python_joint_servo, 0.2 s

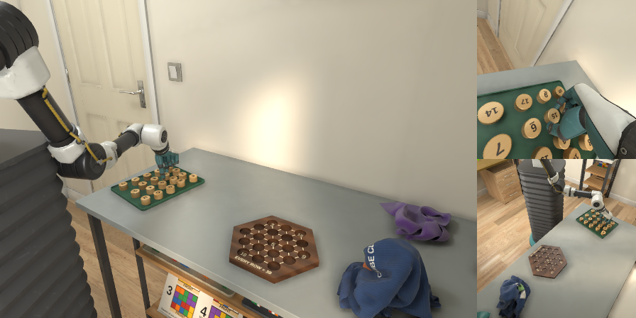R joints 21 -1 70 4 -54 -7, 560 -209 811, 0 0 -100, 99 11 0, 17, tips 15 24 125, 15 70 126, 6 43 74, -10 40 66, -22 39 60. Torso joints 448. Base. Camera -492 -715 1359, 90 18 -40, 19 -98 -1
arm.servo_j([0.359, -0.019, 1.218, 0.061, -0.935, -0.130])
arm.gripper.move(0.017)
arm.move_thumb(0.015, 0.024, 0.125)
arm.move_index(0.015, 0.070, 0.126)
arm.move_middle(0.006, 0.043, 0.074)
arm.move_ring(-0.010, 0.040, 0.066)
arm.move_little(-0.022, 0.039, 0.060)
torso.move(0.448)
base.move(0.000, 0.000, 0.000)

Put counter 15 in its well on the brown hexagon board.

arm.servo_j([0.361, -0.020, 1.206, 0.055, -0.927, -0.119])
arm.gripper.move(0.014)
arm.move_thumb(0.015, 0.024, 0.124)
arm.move_index(0.015, 0.066, 0.126)
arm.move_middle(0.006, 0.044, 0.074)
arm.move_little(-0.021, 0.039, 0.060)
